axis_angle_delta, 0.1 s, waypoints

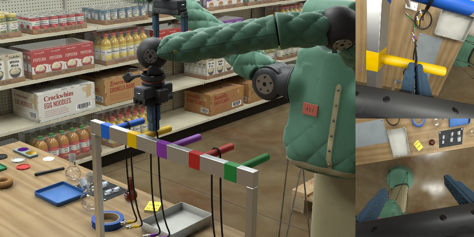R 493 -417 1436, 0 0 -100, 0 -100 0, 110. L 827 -198 1242, 0 0 -100, -100 7 0, 4. Camera 2023 867 1752, -74 -61 -29, -63 78 0

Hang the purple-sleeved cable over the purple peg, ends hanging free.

right position: 0.0 0.0 0.0; rotation: -0.61 -0.79 0.02 0.1
left position: 0.0 0.0 1.5; rotation: -0.32 -0.55 -0.77 0.1; gripper: 0.0
